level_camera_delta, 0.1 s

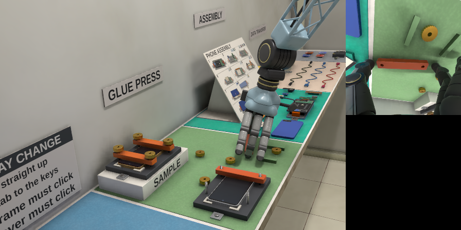R 213 469 1038, -25 97 6, -25 -1 -97, 145, tips 0 -85 176, 30 124 157, 0 83 178, -30 124 157. Base. Camera 1334, -2 34 94, 100 7 0

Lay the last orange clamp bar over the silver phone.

R500501500500500500496t500503500i500499501m500496500r500499500 B500500500
